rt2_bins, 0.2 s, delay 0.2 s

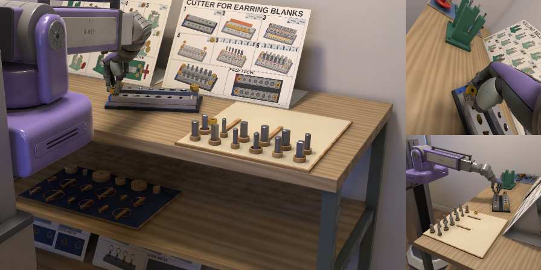R 624 180 56, 0 3 -100, 51 86 2, 17, tips 15 31 121, 24 63 123, 5 63 122, -8 29 72, -16 31 62. Base. Camera -864 -854 626, 83 42 -37, 45 -89 1

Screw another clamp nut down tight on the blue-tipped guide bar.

0 128 128 128 128 128 60 248 128 128 128 128 128 128 128 128 128 128 128 126 128 129 127 128 128 128
